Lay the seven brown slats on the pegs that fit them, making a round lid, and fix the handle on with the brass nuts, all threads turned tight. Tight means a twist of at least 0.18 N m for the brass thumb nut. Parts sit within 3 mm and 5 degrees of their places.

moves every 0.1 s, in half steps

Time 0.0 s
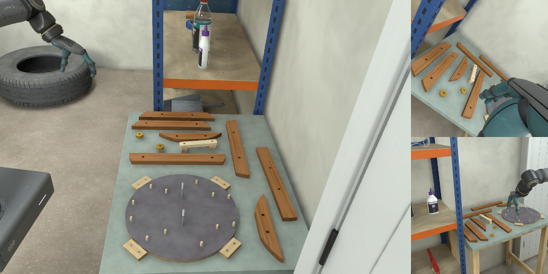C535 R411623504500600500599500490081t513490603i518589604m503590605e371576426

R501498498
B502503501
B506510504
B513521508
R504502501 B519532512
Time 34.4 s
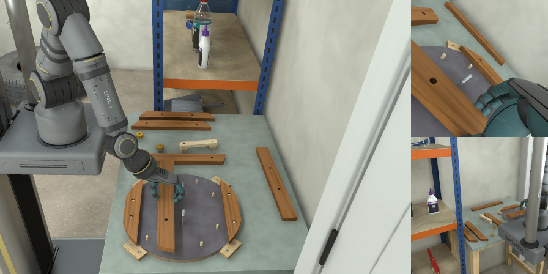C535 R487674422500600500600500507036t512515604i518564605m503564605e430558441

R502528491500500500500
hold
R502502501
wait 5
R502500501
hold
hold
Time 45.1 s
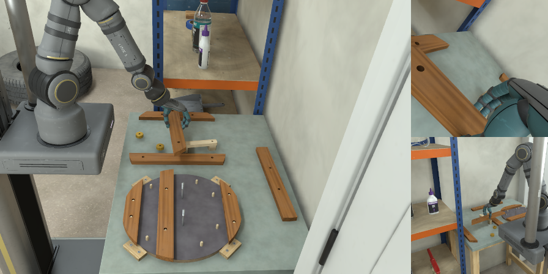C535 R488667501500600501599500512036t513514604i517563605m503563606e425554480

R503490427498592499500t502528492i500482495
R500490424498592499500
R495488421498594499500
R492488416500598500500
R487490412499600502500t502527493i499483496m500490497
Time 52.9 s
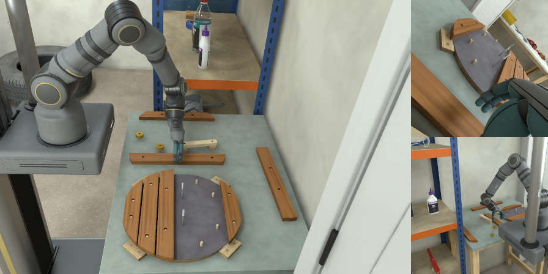C535 R492681480500600500507500400056t513505605i518573605m503574606e457572469

R501510496
R500514497
R500514497
R500512497
R502510494
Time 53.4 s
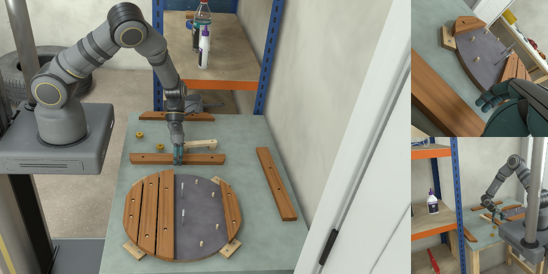C535 R492683480500600500507500400056t513505605i518573605m503574606e458573469

R500508493
R502508491
R502506491
hold
hold
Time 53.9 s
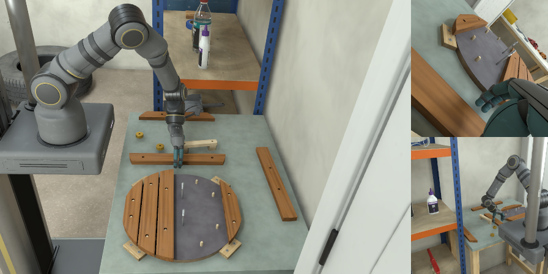C535 R492685478500600500507500400056t513504605i518573605m503574606e459574469

R500500497
Rt500501500
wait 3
Ri500495500m500495500
Rt499500500i500490500m500489500
Rt499500500i500488500m500488500
Rt500503500i500499500m500500499
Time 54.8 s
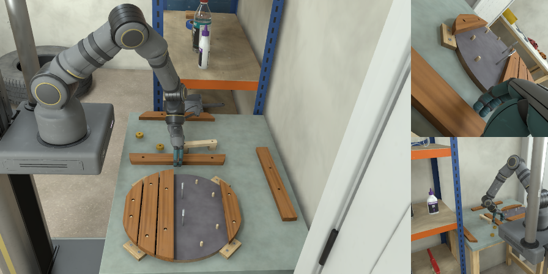C535 R492685478500600500507500400048t512504604i518565605m504565606e459574469

Rt501519499i500493499m500498499
Rt502533494i500485496m500494497
Rt504541487i499477493m500487496
Rt503535488i499477493
R501490498500498500500t504537486i499473491m500485496
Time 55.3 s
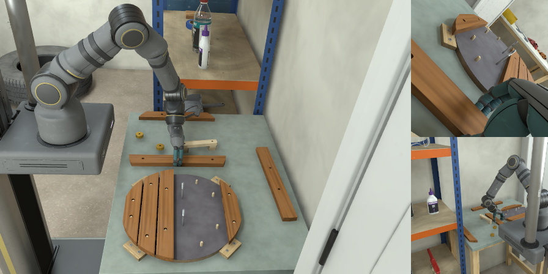C535 R492685478500600500507500400036t513515604i517563605m503564604e459574469

R502472494500494500500
R506450482500482500500t504536486
R515428464500464500500t503534488i500475492m501487497
R524418443500446500500t502531490i500479494m501489497
R533418420500430500500t501528492i501481495m501490498
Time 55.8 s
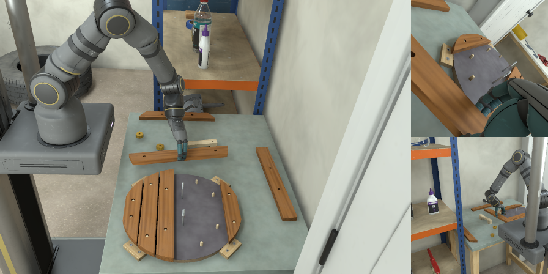C535 R494675474501600500522500402036t513515605i517563605m503563605e451566465

R540426405500420500500t501525493i501483496m501491498
R544434396500414500500t500523494i500484496
R547444392500410500500t500521495i499485497m500491498
R548456391498408499500
R549468389498406499500t501522495i500484497
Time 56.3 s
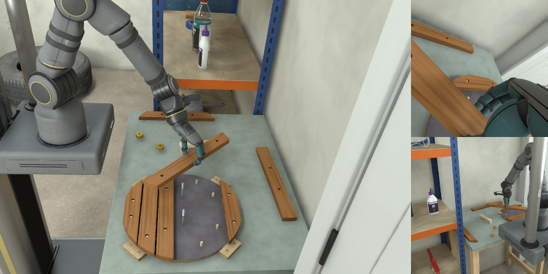C535 R503663454500600501572500431036t512514605i517563605m503563605e433555458

R551482390498406499500t502524494i500483496
R544500393500412500500t502526493
R532520401499420502500i499483495m500491497
R522538409502432501500t502527493i499482495
R509554419500442500500m500490497
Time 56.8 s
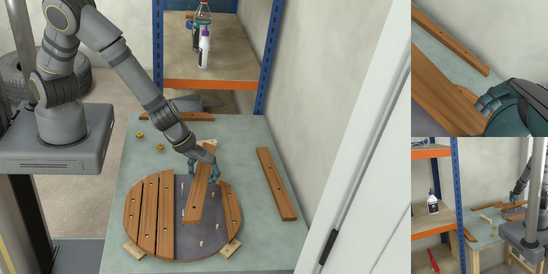C535 R511664432499600500599501487036t512514605i518562605m503563605e433558444

R500568427501454498500t503528492
R494570445500466497500
R492562464501480498500
R495542484501490498500
R498522493
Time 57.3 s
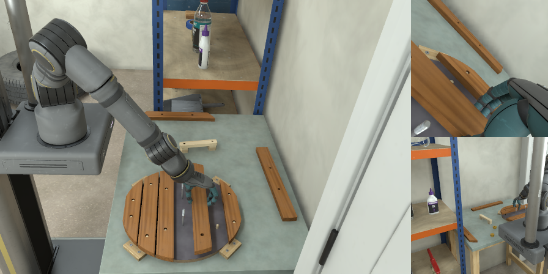C535 R510676423500600501600500506036t513514605i518562605m503563605e432571423

Rt502527493
hold
hold
Rt502525494i499484496m501491498
R501500498
hold
